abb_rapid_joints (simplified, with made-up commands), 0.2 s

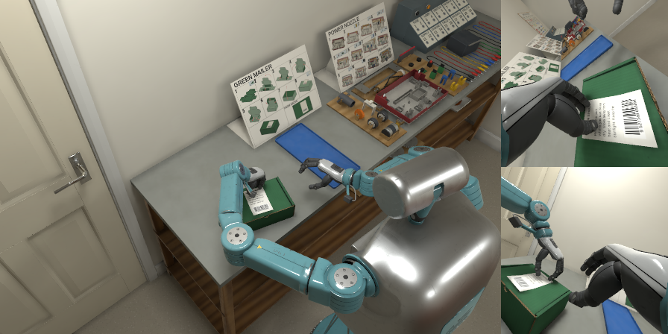R joints 62 36 -74 137 -7 -77 90, 479 -23 182, 51 44 -74, 82 2 58, 50, tips 15 14 125, 21 79 125, 5 80 125. L joints 90 29 -87 67 109 -57 -45, 602 112 89, 1 -1 -100, -28 96 -1, 30, tips 16 -25 124, 21 -70 125, 4 -71 125. Torso joints 270. Base. Camera -138 692 1336, 51 -39 -76, -60 -80 0
T_ROB_R: MoveAbsJ [61.5,35.9,-74.0,137.0,-7.1,-76.6,90.2], v10, fine, tool0;
T_ROB_R: g_MoveTo 50.0;
T_ROB_R: Set_thumb [14.9,14.3,124.7];
T_ROB_R: Set_index [21.1,79.1,125.2];
T_ROB_R: Set_middle [4.6,79.6,125.5];
T_ROB_L: MoveAbsJ [90.1,29.5,-86.9,66.8,108.8,-56.8,-45.1], v10, fine, tool0;
T_ROB_L: g_MoveTo 30.4;
T_ROB_L: Set_thumb [15.6,-24.8,123.9];
T_ROB_L: Set_index [21.4,-69.6,124.6];
T_ROB_L: Set_middle [4.4,-70.7,124.8];
Set_torso [270.1];
Set_base [0.0,0.0,0.0];

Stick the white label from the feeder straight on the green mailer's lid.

T_ROB_R: MoveAbsJ [61.5,35.8,-74.1,137.1,-7.2,-76.8,90.2], v10, fine, tool0;
T_ROB_R: g_MoveTo 50.1;
T_ROB_R: Set_thumb [15.0,14.1,124.7];
T_ROB_R: Set_index [21.1,78.8,125.2];
T_ROB_R: Set_middle [4.6,79.6,125.4];
T_ROB_L: MoveAbsJ [90.7,30.5,-86.8,68.6,108.4,-57.5,-43.9], v40, fine, tool0;
T_ROB_L: g_MoveTo 33.4;
T_ROB_L: Set_thumb [15.6,-22.4,124.5];
T_ROB_L: Set_index [21.4,-71.1,125.0];
T_ROB_L: Set_middle [4.4,-70.9,125.2];
Set_base [0.0,-0.1,0.0];
